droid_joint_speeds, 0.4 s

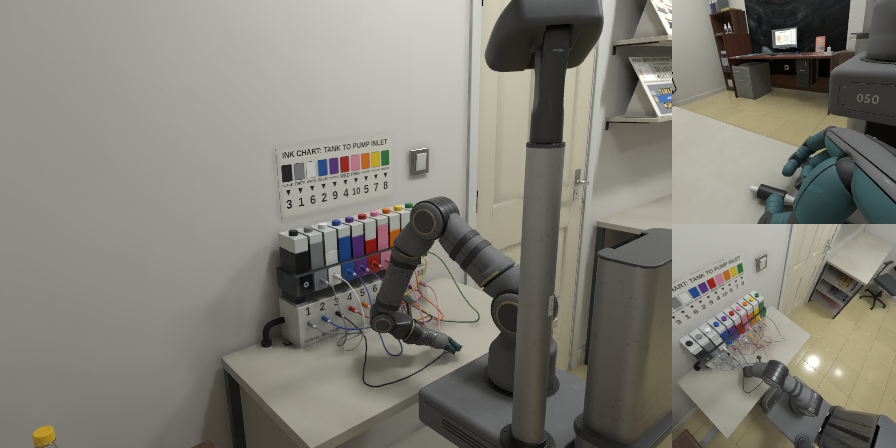R joints -9 46 3 113 -40 75 -132, 336 -92 15, 16 -73 -66, -98 -21 -1, 12, tips 14 22 91, 15 57 92, 5 36 62. Torso joints 530. Base. Camera -465 825 696, 79 -56 -26, -59 -81 -5

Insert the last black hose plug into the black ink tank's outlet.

[0.01, 0.09, -0.01, -0.04, -0.02, -0.05, 0.02, 0.85, 0.000, 0.000, 0.000, 0.000, 0.000, 0.000, 0.000, 0.000, 0.000, 0.000, 0.000, 0.000, 0.000]
